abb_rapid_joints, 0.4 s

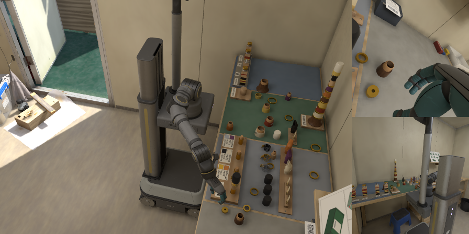R joints -80 -68 -108 51 -52 55 -15, 303 -569 120, 0 1 -100, 76 -64 0, 38, tips 12 14 104, 20 65 105, 6 64 105. Torso joints 460. Base. Camera 312 -1332 1318, -17 69 -70, 97 25 1
MoveAbsJ [-80.0,-67.7,-108.4,50.9,-52.1,55.0,-15.2], vmax, fine, tool0;
g_MoveTo 37.7;
Set_thumb [12.4,14.1,104.5];
Set_index [20.1,64.6,105.1];
Set_middle [5.6,64.2,105.5];
Set_torso [459.7];
Set_base [0.0,0.0,0.0];

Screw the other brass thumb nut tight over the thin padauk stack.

MoveAbsJ [-85.1,-73.6,-112.5,50.4,-55.6,47.6,-12.1], vmax, fine, tool0;
g_MoveTo 38.0;
Set_thumb [12.1,14.5,104.5];
Set_index [20.1,64.7,105.1];
Set_base [0.0,0.1,0.0];
